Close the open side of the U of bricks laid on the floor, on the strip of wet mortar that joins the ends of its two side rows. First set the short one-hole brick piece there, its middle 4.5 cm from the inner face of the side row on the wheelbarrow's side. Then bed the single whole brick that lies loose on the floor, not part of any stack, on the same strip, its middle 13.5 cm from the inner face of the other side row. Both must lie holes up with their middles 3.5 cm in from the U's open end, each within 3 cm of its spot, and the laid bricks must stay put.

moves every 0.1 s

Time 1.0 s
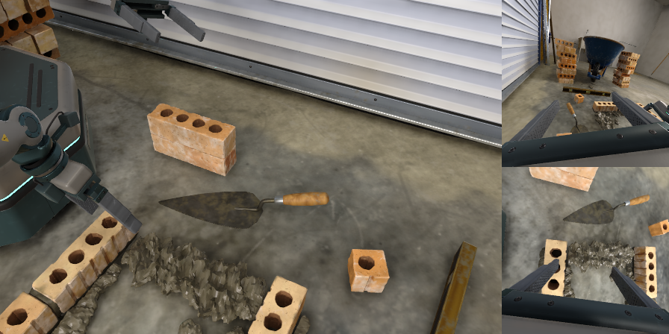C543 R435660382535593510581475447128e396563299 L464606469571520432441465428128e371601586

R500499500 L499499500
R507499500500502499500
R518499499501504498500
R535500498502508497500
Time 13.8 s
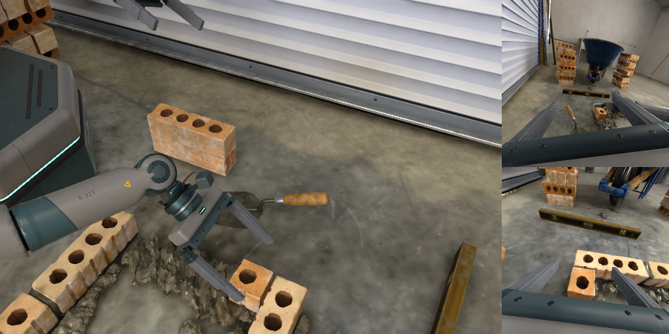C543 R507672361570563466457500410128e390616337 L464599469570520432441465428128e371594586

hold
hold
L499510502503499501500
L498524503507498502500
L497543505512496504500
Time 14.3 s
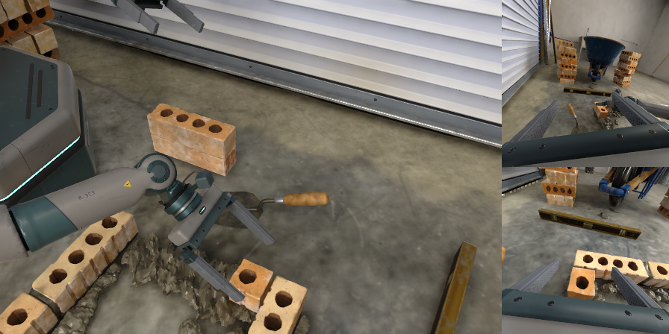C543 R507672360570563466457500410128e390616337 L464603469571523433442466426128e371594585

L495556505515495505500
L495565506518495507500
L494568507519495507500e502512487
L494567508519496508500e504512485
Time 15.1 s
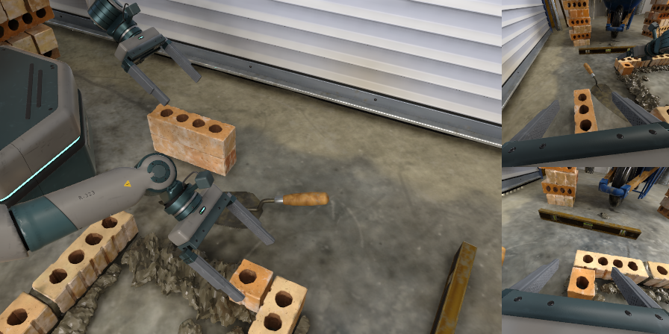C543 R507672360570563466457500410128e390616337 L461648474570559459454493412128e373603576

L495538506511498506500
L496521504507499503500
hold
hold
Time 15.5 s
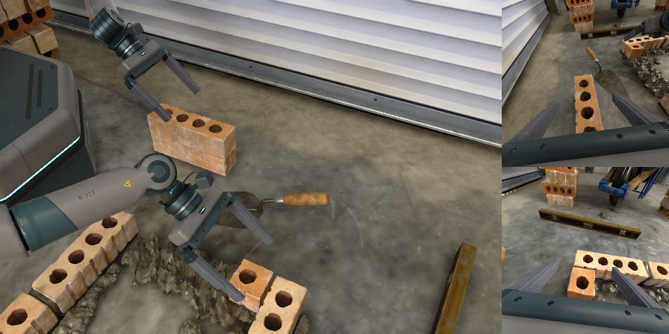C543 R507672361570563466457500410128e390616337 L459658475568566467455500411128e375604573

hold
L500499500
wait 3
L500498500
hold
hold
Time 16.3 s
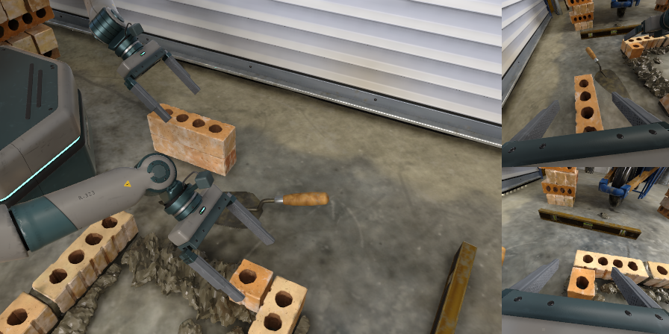C543 R507672360570563466457500410128e390616337 L459658475567566467455500410128e375604573

hold
L504508498
L509519496
L514533493
L518541491
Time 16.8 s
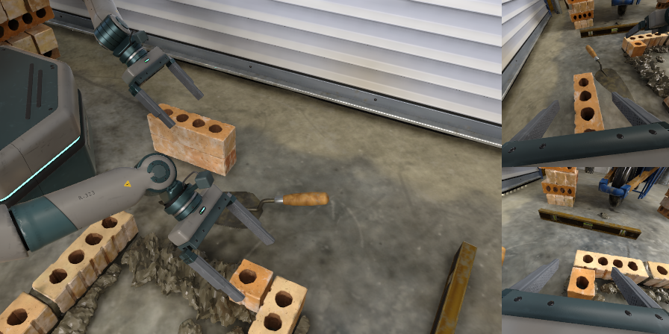C543 R507672360570563466457500410128e390616337 L462664474567566467455500410128e376606570

L516541492
L513534494
L508525497
L505518497
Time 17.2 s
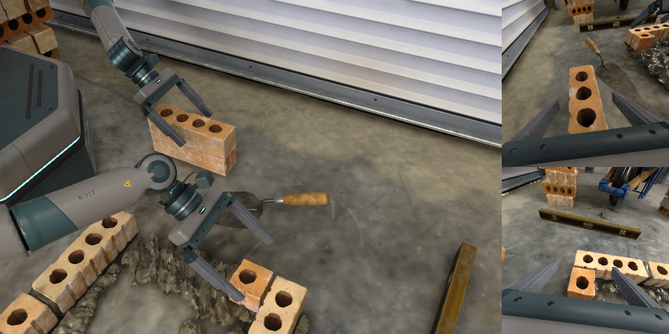C543 R507672361570563466457500410128e390616337 L467677472567566467455500411128e377610563

L502510499
hold
hold
L500499500500500500460
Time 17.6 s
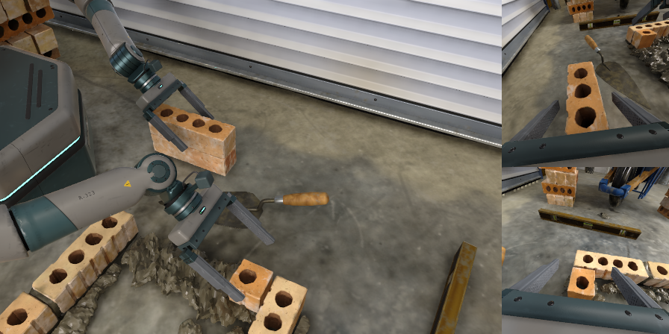C543 R507672360570563466457500410128e390616337 L468680471568566467455500411128e377612561

L500499500500500500460
L500499500500500500460
L500499500500500500460
L500499500500500500460
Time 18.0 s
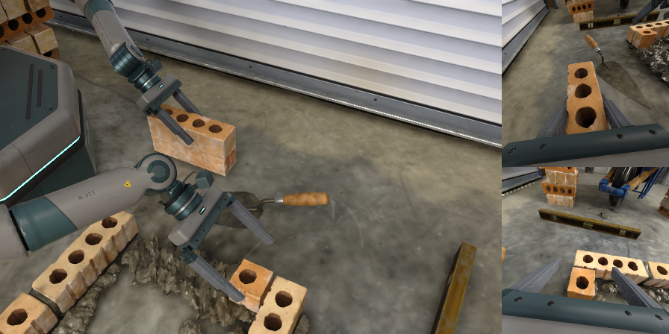C543 R507672360570563466457500410128e390616337 L468680471567566467456500410069e377611561

L500499500500500500490
L500499500500500500490
L500499500500500500490
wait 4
R496499511 L500492500
R491499523 L501483502e502495505
R484499539 L507473510
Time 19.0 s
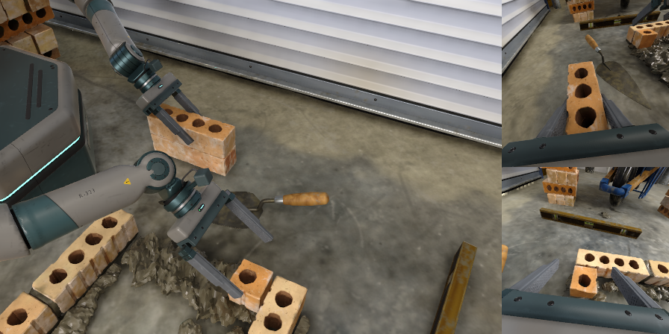C543 R506672364570563466457500410128e390617338 L467680472567566467456500410069e376611562

R479498549500500500500 L517464520
R476499556501500501500 L526464533
R476499558 L530464543
R476498559501500501500 L533469548
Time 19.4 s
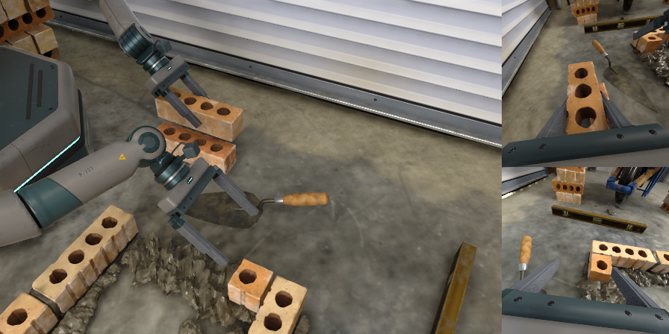C543 R498672382569564467457500410128e388624348 L475670481567567467455500411069e381602569

R476498560e495522541 L535474551
R475498560500500501500e495521544 L535480551
R475499560e495520545 L536483551
R475498559501500501500e496517545 L535486552
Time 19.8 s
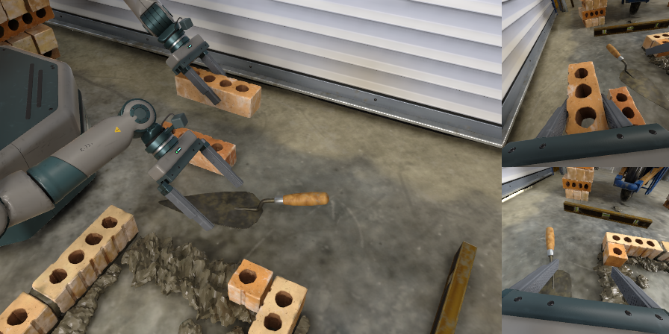C543 R489672403569565467457499410128e386631363 L487665499567566466455500411069e385590578

R476498559e496515546 L534489551
R476498559501501501500 L531492547
R475499560e503508543 L527495541
R475500560501500501500e511504538 L521497531
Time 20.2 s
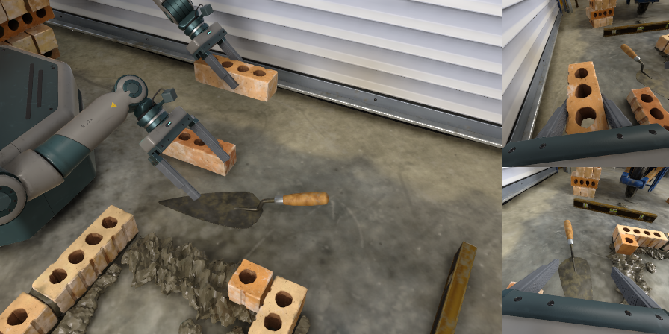C543 R480672425568566467456500410128e385636379 L499664515567566466455500411069e391579580

R475500559501500502500e521499532 L514498523
R475500559e529496530 L507497513
R475501559e534493531
R476502559501500501500e530493536 L500494502
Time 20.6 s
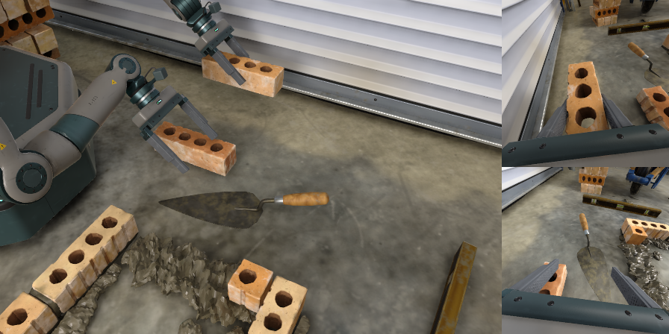C543 R471672446567567467456500410128e394635390 L502665521567566467455500410069e394575580

R476503558501500502500e528491540
R476504558e527489543
R477505555501500502500e523489544
R480506546e516490538
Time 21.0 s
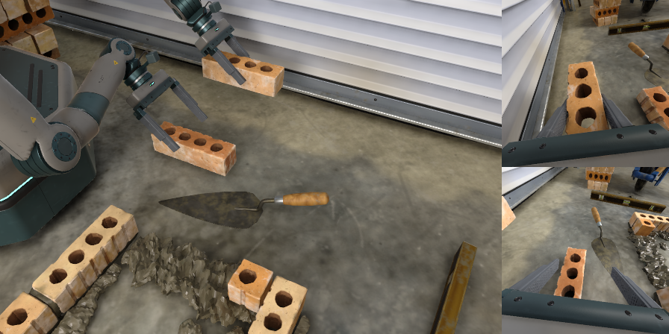C543 R463674466566568467456500410128e403632405 L503665521567566467456500410069e394575580

R485505534e512492529
R491503519e508494516
hold
hold
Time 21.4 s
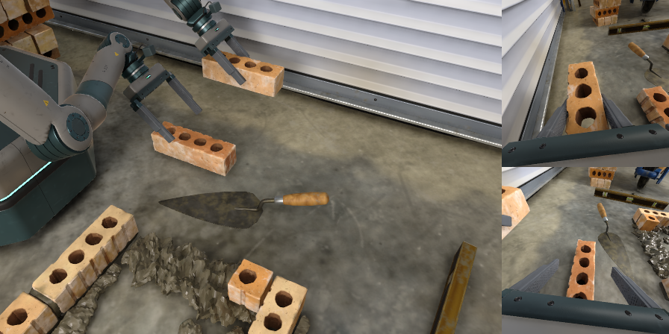C543 R459676475565568468456500410128e406629413 L503665521567566467456500410069e394575580

hold
hold
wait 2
L499494499
hold
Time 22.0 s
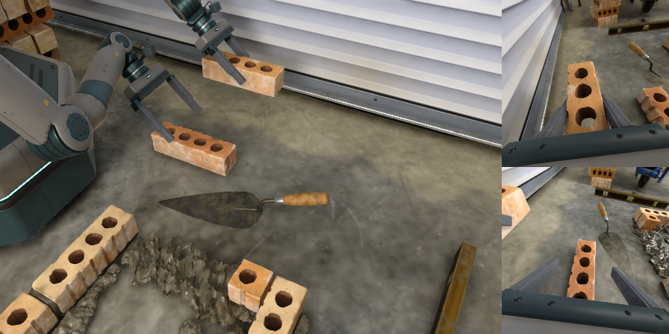C543 R459676475565569468456500410128e407629413 L503665521567566467456500410069e394575580

hold
R504508499 L498494500
R509519496
R515532493
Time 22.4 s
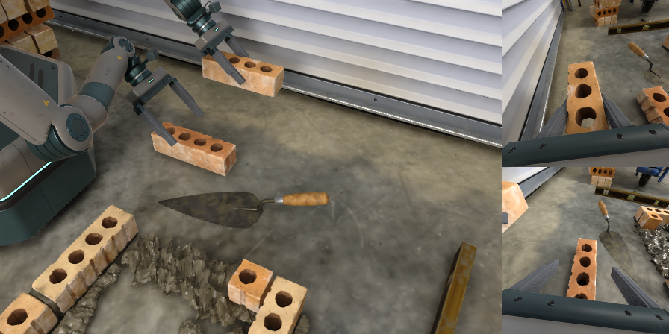C543 R461680475565569468456500410128e406629413 L502665521567566467456500410069e394575580

R518540491
R517540492
R513534493
R508525496
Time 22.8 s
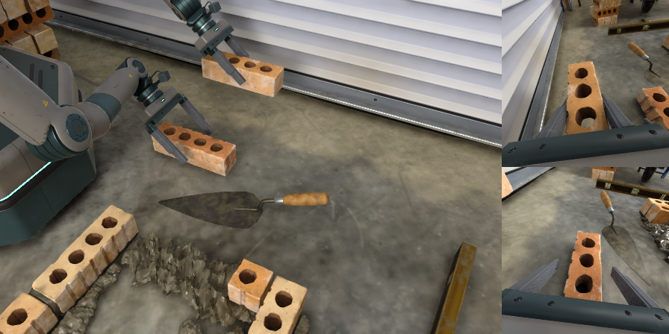C543 R467694472565569467456499410128e406630413 L502665521567566467456500410069e394575580

R505517497
R503509499
hold
R500500500
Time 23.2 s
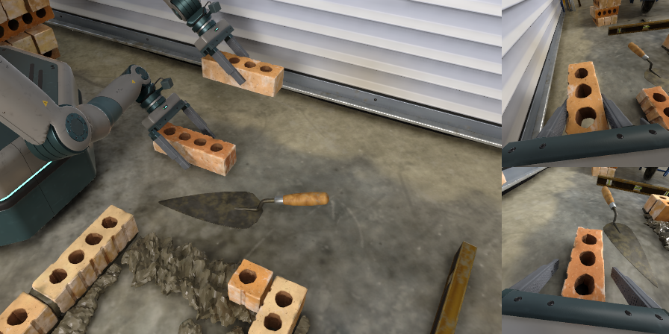C543 R468698471565569468456500410128e406630413 L502665521567566467456500410069e394575580

R500499500501499500460
R500499500500500500460 L499494500
R500499500500500500460
R500499500500500500460
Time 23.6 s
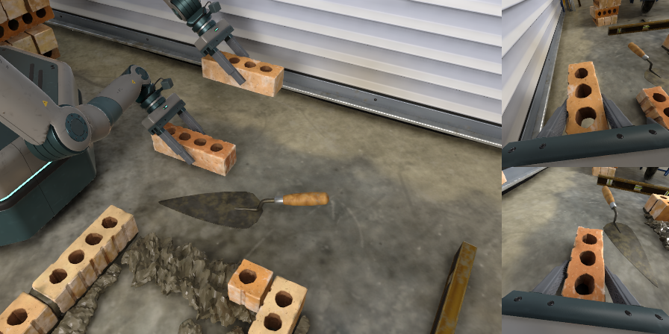C543 R468698472565569468456500410070e406630413 L502665521567566467456500410069e394575580

R500499500500500500460
R500499499500500500490
R500499499500500500490
R500499499500500500490
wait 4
R500490499 L494497493
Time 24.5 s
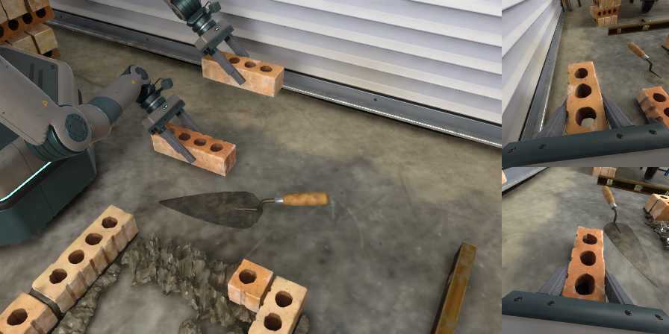C543 R468698472565569468456500410069e406630413 L502665521567566467456500410069e394575580

R500481495 L488501485
R500470482 L479505473
R502462469 L473508464
R500459454 L468511455
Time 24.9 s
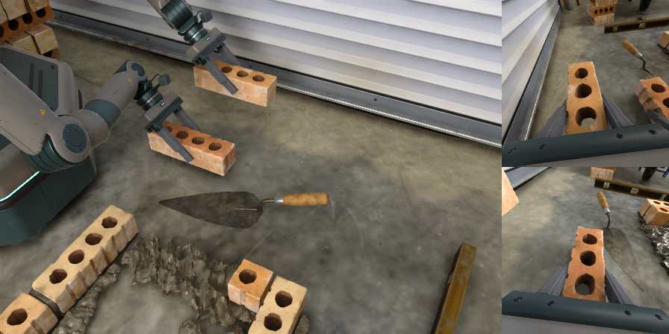C543 R467690464564570469457499410069e407630405 L495669511567566467456501410069e390583579

R500462444 L464515449e478546483
R501466438 L462515447
R502471435 L461516447
R502473434500500499500 L462515447
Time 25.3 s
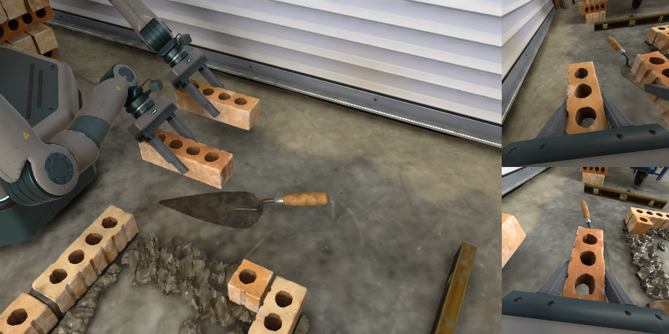C543 R467681442564570469457500410069e408628383 L483676493568566468456501410069e382599572

R502474434 L462516447
R501476433 L465515451
R501478433 L469514457499501500500
R501480433 L476510467
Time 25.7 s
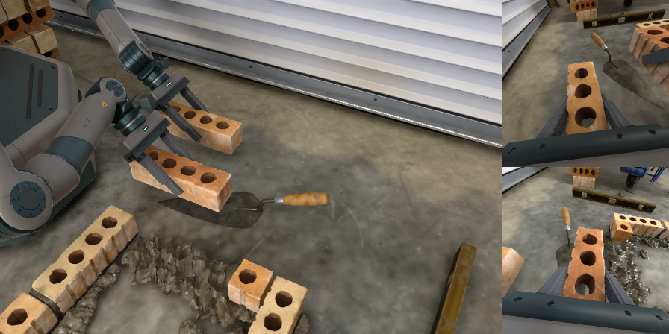C543 R467674418565570470457500409069e407622359 L471683476567566467456500410069e376611563

R501481433 L482506477e490516484
R500484432 L489501487
R500486433
R499490438499500499500
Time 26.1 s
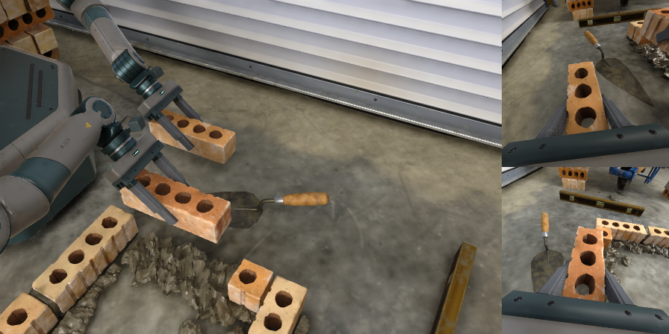C543 R467671394565570470457500410069e404610337 L468685471567566467455500411069e373616558

R499493445
R499496457
R499497469
R499497483
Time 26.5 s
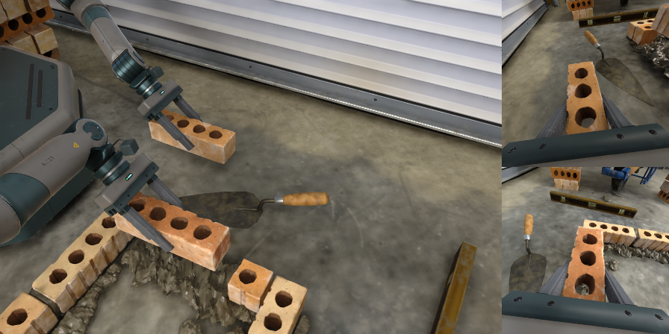C543 R468672380565569470458500409069e401599324 L468685472567566467455500411069e373616558

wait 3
R499494501
hold
R499494501
hold
hold
R499503501 L499505500
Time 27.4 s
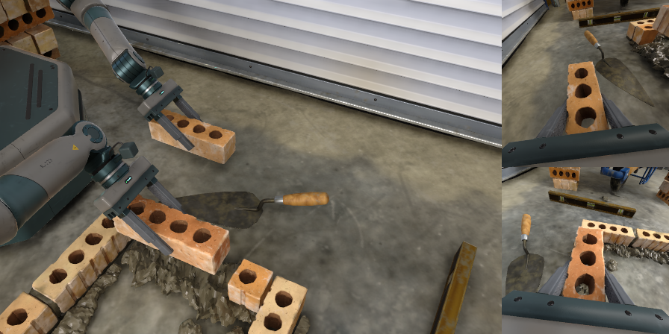C543 R468672379565569469457500410069e400598323 L468685471567566467455500411069e373616558

R499513501 L499515500
R498527501 L499521501
R498534501 L499519501
R498532501 L499513500
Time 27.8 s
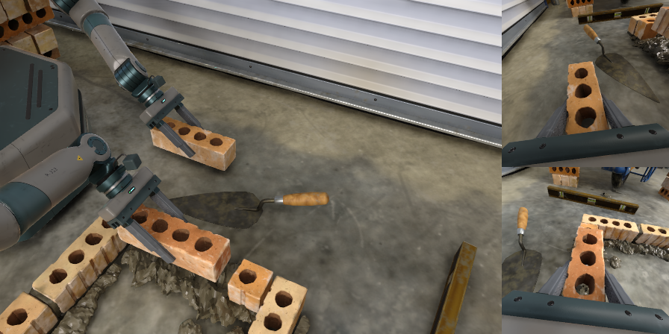C543 R468681379565569469457500410069e399602325 L468693472567566466455500411069e371618555

R499525500 L498509500
R499516500 L498504501
R498512500 L500503501500500500540
R498509501 L501499500500500500540
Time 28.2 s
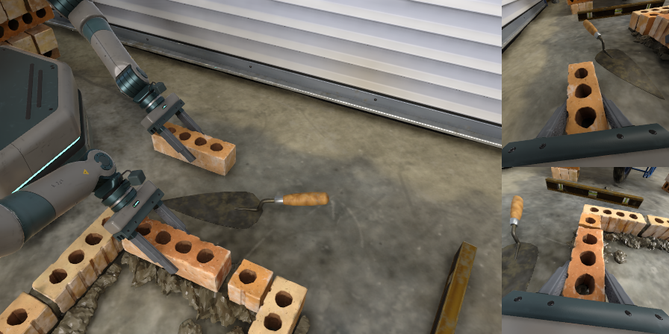C543 R468691379565569469457500410069e397606329 L468697471568566466455500411078e371620553

R498509501 L499500501500500501540
R498510501 L497503501501500501520
R498512500
hold
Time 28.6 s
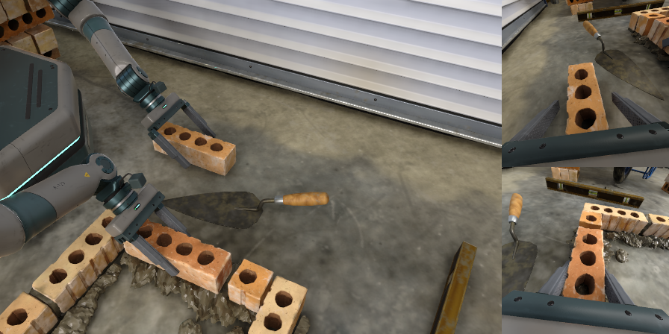C543 R468693379566568468457499410069e397608330 L468696471567566466455500411128e371619553

R498511499501499501540 L499500501500500500500
R498506499501499501540
R497500499501500502540
R499490500501500501525
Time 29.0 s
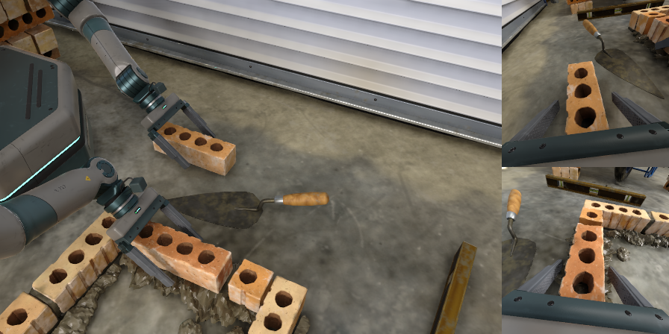C543 R468695379566569469458499409111e397608330 L468697471567566467455500411128e371619553

hold
hold
L500499500
hold
hold
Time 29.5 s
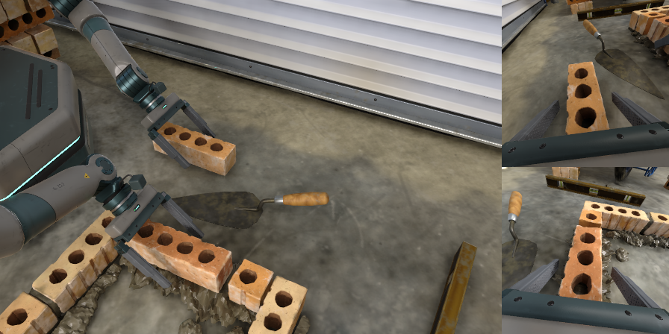C543 R468693379565569469458500409128e397607329 L468697472567566467455500411128e371619553

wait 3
L500499500
hold
hold
R500487500 L500487500
R500474500 L499474501
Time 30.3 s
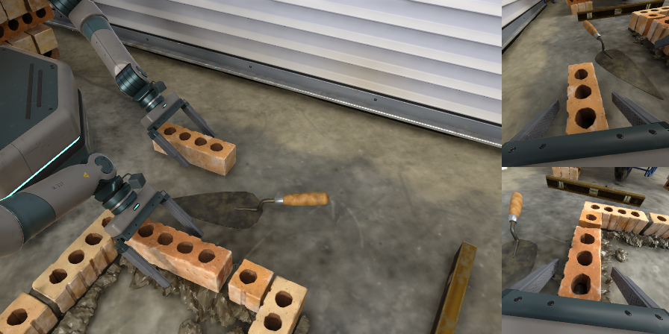C543 R467691379565569470458500409128e397606329 L468695471567566466455500411128e371619553

R495457502 L495457503
R489447506 L489448506
R482442508 L482442509e496483533
R478443510 L478444511
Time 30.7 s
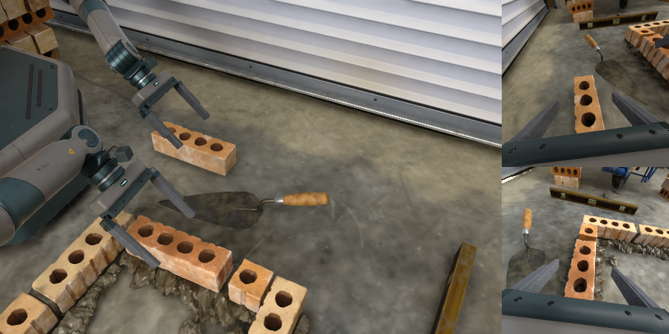C543 R463673381565570470458500409128e398601324 L463677474567566467455500411128e372614563

R478453510 L479454511
R482465508 L483466509
R489480505 L489480505
hold
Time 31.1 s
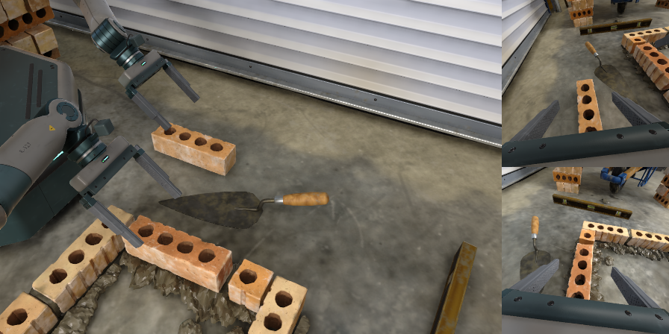C543 R457662383565570470458500409128e399599322 L458666477567566467455500411128e369609571

hold
hold
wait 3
R500500500
hold
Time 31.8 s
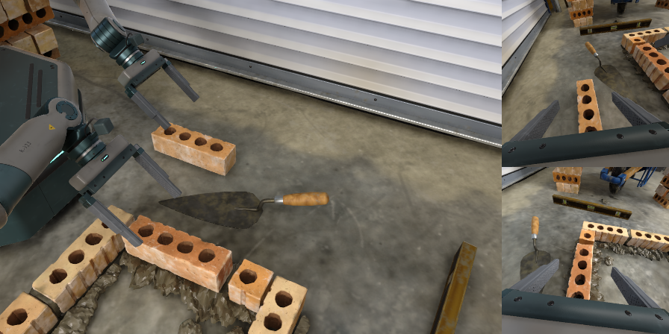C543 R458662384565569469458500409128e399599322 L458666477567566467455500411128e369609571

hold
hold
hold
hold
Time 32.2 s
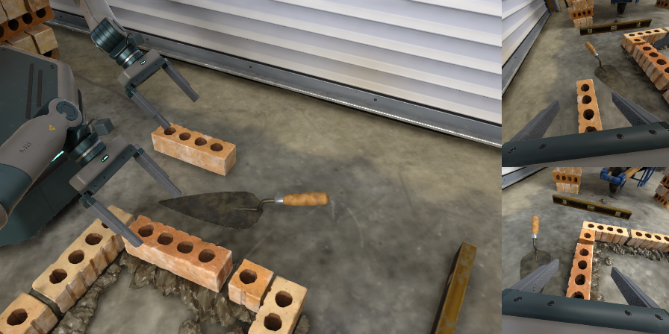C543 R458662384565569469458500409128e399599322 L458666477567566467455500411128e369609571

hold
hold
hold
hold
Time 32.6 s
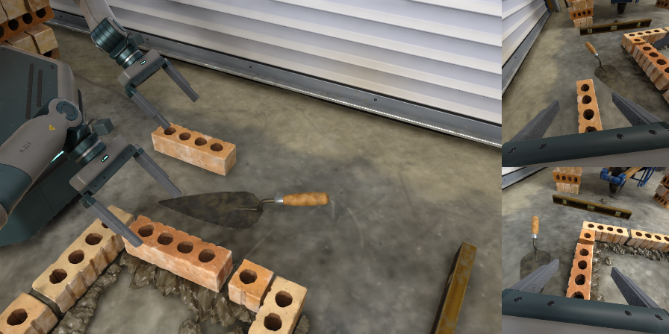C543 R457662384565569470458500409128e399599322 L458666477567566467455500411128e369609571

done
